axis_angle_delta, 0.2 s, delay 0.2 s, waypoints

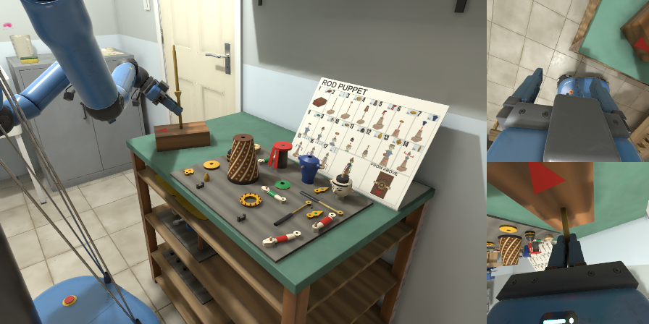R 581 -7 134, 46 -55 -70, 78 63 1, 11. L 425 232 107, 25 -3 -97, -9 -100 0, 94. Base. Camera -265 -873 520, 74 50 -45, 56 -83 0

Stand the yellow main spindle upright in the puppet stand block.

right position: 0.0 0.0 -1.2; rotation: -0.26 0.88 0.40 0.5; gripper: 0.0
left position: 0.0 0.0 0.0; rotation: 0.24 -0.69 -0.68 0.4
base: 0.0 -0.1 0.0
